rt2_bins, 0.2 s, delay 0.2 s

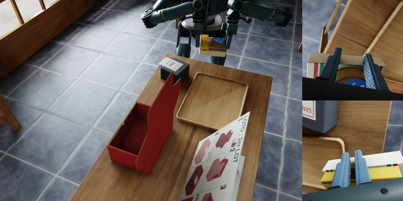R 468 -60 148, 25 4 -97, -97 7 -25, 9. L 461 96 147, 24 -5 -97, 97 1 24, 38. Base. Camera 1661 -130 925, -69 -11 -71, -13 99 -4

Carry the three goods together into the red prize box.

0 128 128 128 128 128 128 232 128 128 128 128 128 128 166 129 122 129
